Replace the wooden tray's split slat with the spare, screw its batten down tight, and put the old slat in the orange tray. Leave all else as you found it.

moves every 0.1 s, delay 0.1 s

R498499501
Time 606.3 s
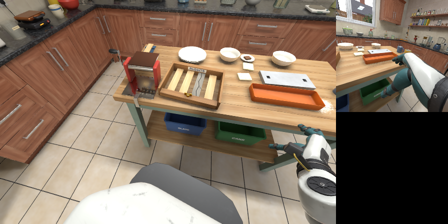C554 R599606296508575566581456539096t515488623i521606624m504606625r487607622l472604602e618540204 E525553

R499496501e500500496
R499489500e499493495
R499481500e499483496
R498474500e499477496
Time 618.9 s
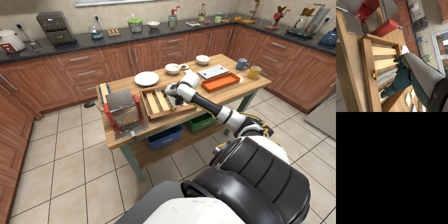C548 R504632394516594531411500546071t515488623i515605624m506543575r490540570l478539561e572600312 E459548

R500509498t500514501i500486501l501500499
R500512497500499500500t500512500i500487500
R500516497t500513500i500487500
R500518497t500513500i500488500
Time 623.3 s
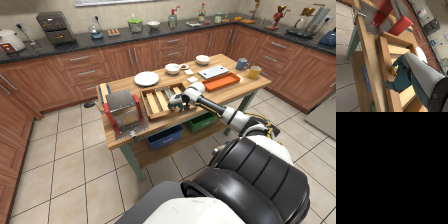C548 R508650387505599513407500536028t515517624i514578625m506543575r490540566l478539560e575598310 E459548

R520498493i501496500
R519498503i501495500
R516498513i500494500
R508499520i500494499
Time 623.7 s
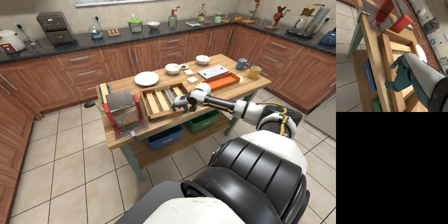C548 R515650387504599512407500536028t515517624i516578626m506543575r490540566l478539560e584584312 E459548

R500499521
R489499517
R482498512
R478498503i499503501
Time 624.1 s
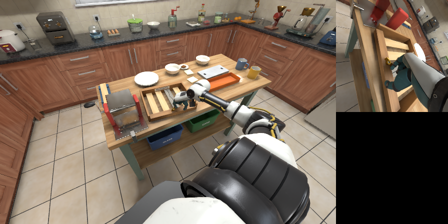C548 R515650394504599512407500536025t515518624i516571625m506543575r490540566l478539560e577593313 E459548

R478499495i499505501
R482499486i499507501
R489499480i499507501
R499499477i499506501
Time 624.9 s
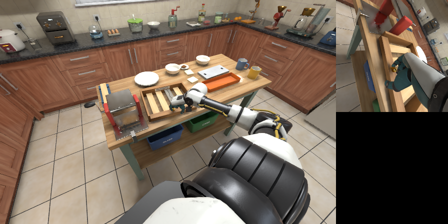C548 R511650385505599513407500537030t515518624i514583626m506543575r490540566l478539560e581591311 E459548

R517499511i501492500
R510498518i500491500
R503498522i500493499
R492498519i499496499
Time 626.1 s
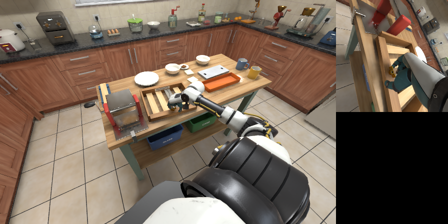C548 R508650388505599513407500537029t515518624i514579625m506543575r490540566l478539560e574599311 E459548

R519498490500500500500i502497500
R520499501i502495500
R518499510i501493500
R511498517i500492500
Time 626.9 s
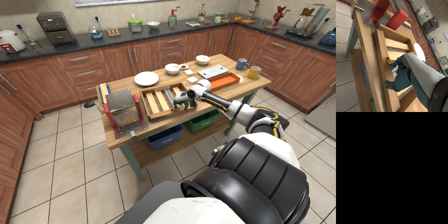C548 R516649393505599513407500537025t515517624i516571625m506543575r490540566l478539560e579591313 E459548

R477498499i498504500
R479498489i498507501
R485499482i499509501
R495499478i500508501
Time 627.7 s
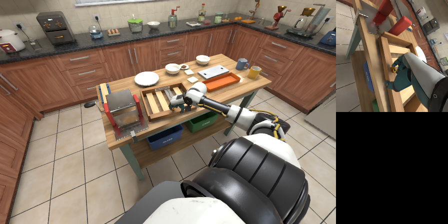C548 R510649386505599513407500537030t515518624i514582625m506543575r490540566l478539560e580593311 E459548

R519498508i501493500
R513498516i501491500
R506499520i500491500
R496499521
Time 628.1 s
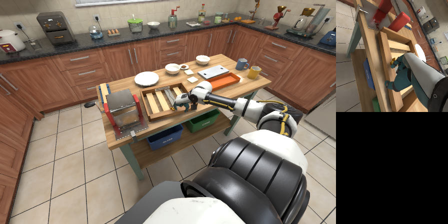C548 R517649390505599513407500536027t515517624i516576626m506543575r490540566l478539560e584582313 E459548

R487499517
R479498509i499501500
R477498501i499503500
R479498491i499506500
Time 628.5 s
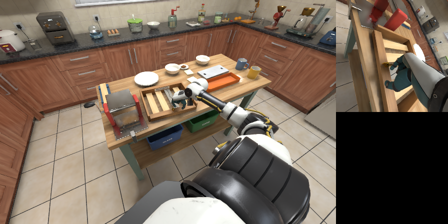C548 R512649395505599512407500536024t515517624i516569625m506543575r490540566l478539560e574596313 E459548

R484499483i499507500
R494499479i499507500
R501498479i500505500
R503498485
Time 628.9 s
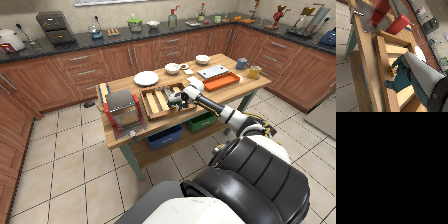C548 R507649389505599513407500537027t515518624i514577625m506543575r490540566l478539560e574599311 E459548

Ri501499500
hold
Ri500498500
hold
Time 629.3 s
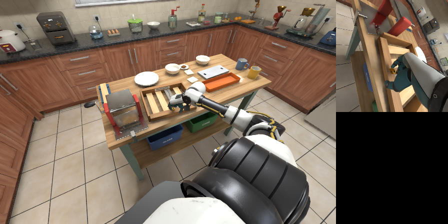C548 R508649387505599513407500537028t515518624i515577625m506543575r490540566l478539560e577595311 E459548

hold
R497498500502499499500t500506500i500495500
R495498501505499498500t500512500i500489500
R493499501506498498500i500489500
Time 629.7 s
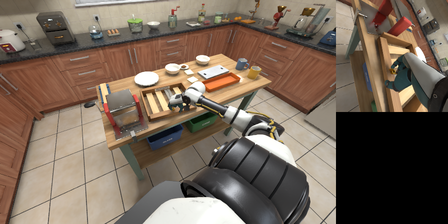C548 R507649387506599515407500536023t515520624i515574625m506543575r490540566l478539560e577596311 E459548

R492499501506498498500t500511500i501489500
R492499501506498498500t500502499i500498499l500500499
R493499502506498498500t501506498i501493498m500500498r500500498l501500498
R493499502506498498500t500500499i500499500m500500499r501500500l501500500
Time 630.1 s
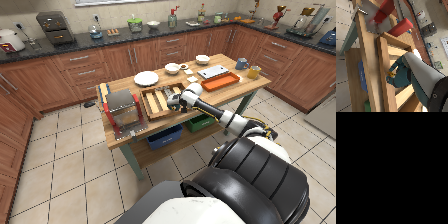C548 R505649389508597522406500534007t515531624i516563625m506543574r490540566l478539560e574601309 E459548

R494499501505499498500t500505499i500495499m500500499r500500499l500500499
R496499500t499500501i499501501m500500501r500500501l500500501
R498500500501500499500i500499501
Rt500501501
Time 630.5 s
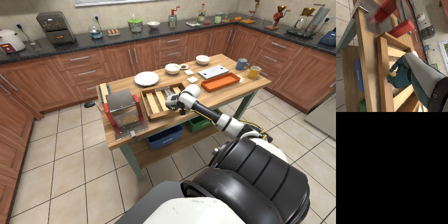C548 R503649390510595528405500532003t515534623i516560625m506543574r490540565l479539559e571605308 E459548

Rt500503501i500497501
Rt500504500i500495500
Rt500504500i501494500
Rt500505500i501493500
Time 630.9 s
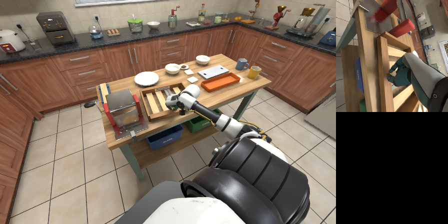C548 R503649390510595529405500532000t515536624i516558626m506543574r490540566l479539560e571606307 E459548

Ri501494500
Rt500501499i500497499
Rt501506497i501492497m500500499r500500499l500500499
R499498499t502513495i502489495m500500497r500500497l501500497
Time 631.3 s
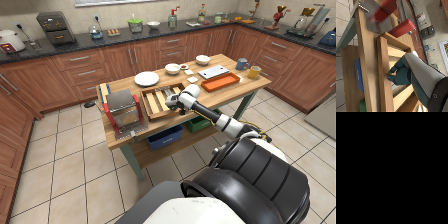C548 R503649390510595529405500532000t515537625i516553626m506543574r490540566l479539560e571606307 E459548

R499496499t502517494i502489495
R499494499i502491496m500500497r500500497
R500493499i501492496m500500497r500500497l501500497
Rt502516495i501492496m500500497
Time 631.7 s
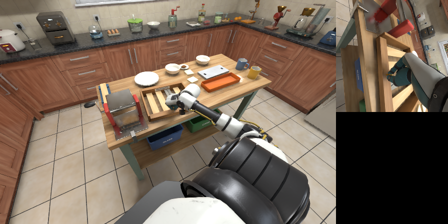C548 R503648390510595529405500532000t515536625i517550625m506544571r490540563l479539557e571605308 E459548

R499497499i501492496m500500497r500500497
Rt503516494i502492496m500500497r500500497l500500498
hold
R499498499i502492496m500500497r500501498l500501498
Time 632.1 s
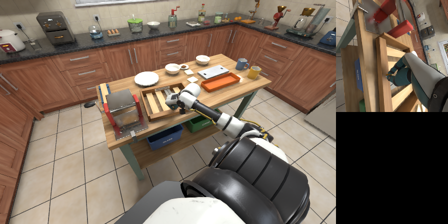C548 R503647390510595529405500532000t515536625i517550625m506544567r490540559l479539554e572604308 E459548

R501496500501500501500
R506491502501501501500
R515491507501503502500i500492496m500501498r500501499l500501499
R525495514502505505500
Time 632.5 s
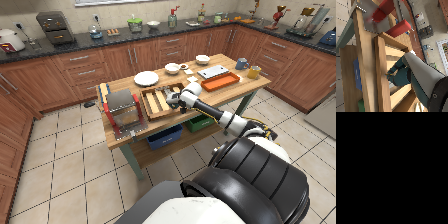C548 R505646391509595529406499533000t515537624i518550625m506544564r490541558l479540552e574602309 E459548

R533500518502507506500
R537502521502508507500i502493496r499501499l500501499
R533502526502507506500
R526502533502506505500t504517494i502491495r499501499
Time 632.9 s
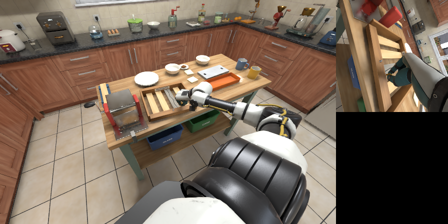C548 R517646397505595531409491541000t515537624i517551625m506545563r490542557l478541551e584585311 E459548

R516504536502505503500t503514496i501488495r500501499
R505509534
R497512524
R495514512500499500500t503511495i503485494
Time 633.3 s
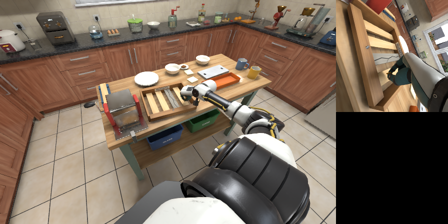C548 R525649412502595533413485547000t515541624i516554626m506545563r490543556l478542551e577593313 E459548

R497511502
hold
hold
hold
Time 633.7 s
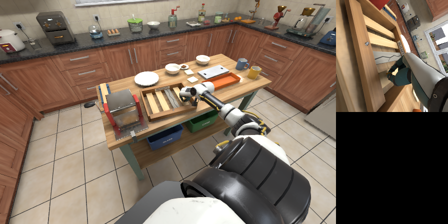C548 R524653415501595532412485546000t516540623i518553626m506545563r490543556l478542551e570599314 E459548

hold
Rt502509497i501490496
R499497499t501503499i500496499
Rt500499500i500501500
R499494499t500497500i500503500
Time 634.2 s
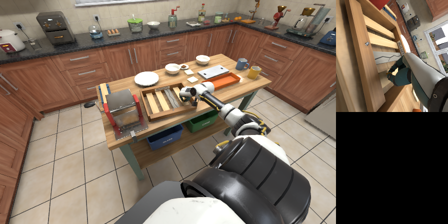C548 R524653415501595533412485546000t516540623i518554626m506545563r490543556l478542551e570599314 E459548

R498484498500502500500t500495500i500505500
R496474495500504499500t500489500i499512499m500499505r500500503l500498504
R491474488498510498500t500492501i498509500m500498507r500499503l500499503
R484481481496516498500m500498508r500498507l501498506
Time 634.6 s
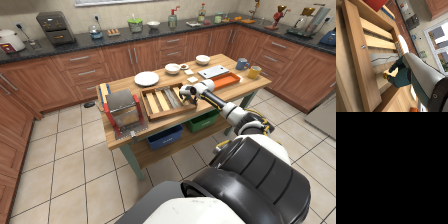C548 R523650415502595532413486548001t516536623i518558626m506545563r490543556l478542551e573597314 E459548

R479486477496520499500m500500503r500499503l500499503
R475491474496525498500t500499500i499500500m500500502l500500503
R474496471495528497500m500500502r500500502l500500502
R473498471495529497500m500500502r500500503
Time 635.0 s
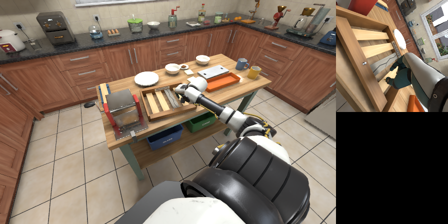C548 R516642406513596525430491571011t516529624i516566626m506543570r490541561l478540557e571602311 E459548

R474498473495527498500m500500502r500500502
R479498478496522498500m500501502r500500502l501500501
R485498484497516498500
R492499491
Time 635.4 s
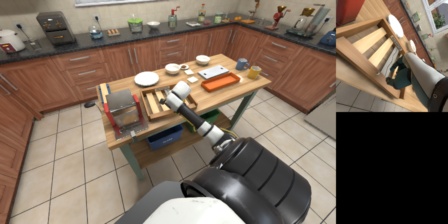C548 R507642395522597512461498592011t515528624i515566626m507543573r490541564l478540558e552619305 E459548

R497500497499502499500r500499501l500499501
hold
R500499499
hold
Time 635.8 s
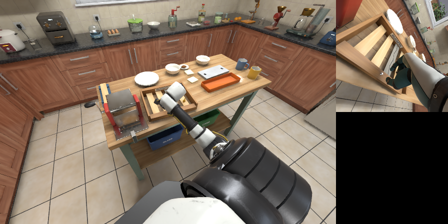C548 R505642393524597509467500594012t515528624i515566626m507543574r490540566l479539560e546622305 E459548

Rt499498501i500503501m499500502
R499498499t499488502i500514502m499499514
Rt499474502i502525502m498514537
Rt501469500i504529499m499546547
